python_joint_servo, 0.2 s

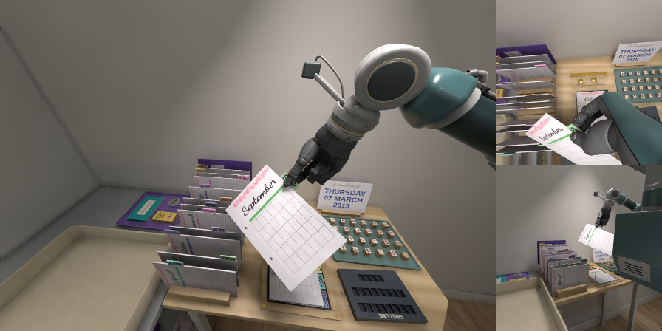R joints 114 56 -78 114 113 -93 110, 418 -89 360, -26 64 -72, 69 -40 -60, 0, tips 15 41 124, 23 54 125, 6 54 126, -10 43 56, -22 42 51. Torso joints 618. Base. Camera 142 -4 580, 84 0 -55, 0 -100 0
arm.servo_j([1.994, 0.978, -1.354, 1.996, 1.970, -1.629, 1.917])
arm.gripper.move(0.000)
arm.move_thumb(0.015, 0.041, 0.124)
arm.move_index(0.023, 0.054, 0.125)
arm.move_middle(0.006, 0.054, 0.126)
arm.move_ring(-0.010, 0.043, 0.056)
arm.move_little(-0.022, 0.042, 0.051)
torso.move(0.618)
base.move(0.000, 0.000, 0.000)

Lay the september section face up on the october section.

arm.servo_j([1.829, 1.170, -1.335, 1.975, 2.025, -1.571, 1.895])
arm.move_thumb(0.018, 0.064, 0.114)
arm.move_index(0.021, 0.042, 0.121)
arm.move_middle(0.005, 0.042, 0.119)
arm.move_little(-0.021, 0.041, 0.052)
torso.move(0.620)
